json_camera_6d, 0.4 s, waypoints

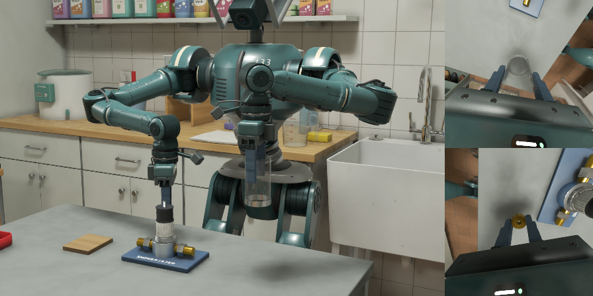R -143 153 1466, 0 98 20, 0 20 -98, 28. L 73 56 1239, 1 98 20, 34 -19 92, 56. Base. Camera 528, 0 -98 -20
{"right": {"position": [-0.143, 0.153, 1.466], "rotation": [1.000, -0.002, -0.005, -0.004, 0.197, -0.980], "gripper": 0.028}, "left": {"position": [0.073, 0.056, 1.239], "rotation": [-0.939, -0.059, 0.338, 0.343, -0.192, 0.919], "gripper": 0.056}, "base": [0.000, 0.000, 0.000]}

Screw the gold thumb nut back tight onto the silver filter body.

{"right": {"position": [-0.141, 0.087, 1.433], "rotation": [0.886, -0.095, 0.453, 0.463, 0.174, -0.869], "gripper": 0.000}, "left": {"position": [0.073, 0.055, 1.239], "rotation": [-0.939, -0.059, 0.339, 0.343, -0.192, 0.919], "gripper": 0.046}, "base": [0.000, 0.000, 0.000]}
